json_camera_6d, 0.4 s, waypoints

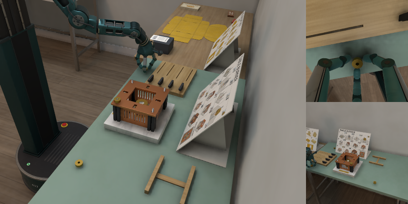R -43 -192 1452, -5 78 62, -89 24 -38, 36, tips 0 -26 153, 23 13 152, -23 13 152. Base. Camera 768, 5 -78 -62
{"arm": {"position": [-0.043, -0.192, 1.452], "rotation": [0.450, 0.572, -0.686, -0.892, 0.244, -0.382], "gripper": 0.036, "thumb": [0.000, -0.026, 0.153], "index": [0.023, 0.013, 0.152], "middle": [-0.023, 0.013, 0.152]}, "base": [0.000, 0.000, 0.000]}

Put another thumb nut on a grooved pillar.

{"arm": {"position": [-0.043, -0.192, 1.452], "rotation": [0.450, 0.572, -0.686, -0.892, 0.244, -0.382], "gripper": 0.023, "thumb": [0.000, -0.019, 0.153], "index": [0.018, 0.011, 0.152], "middle": [-0.018, 0.011, 0.152]}, "base": [0.000, 0.000, 0.000]}
